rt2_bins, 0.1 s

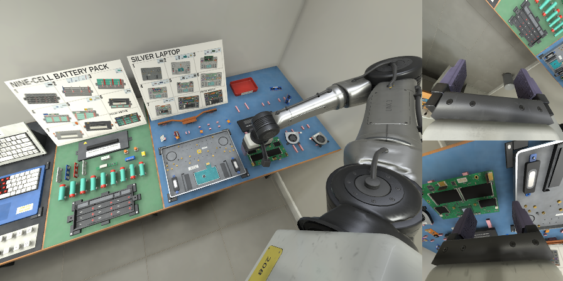R 267 -384 76, 0 0 -100, 52 86 0, 70. L 511 403 417, 0 0 -100, 0 -100 0, 94. Base. Head -48 62. Camera 203 -48 694, 31 -35 -88, -74 -67 0

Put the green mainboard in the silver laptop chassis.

0 122 115 126 128 128 128 65 128 128 128 128 128 128 0 128 128 128 128 128
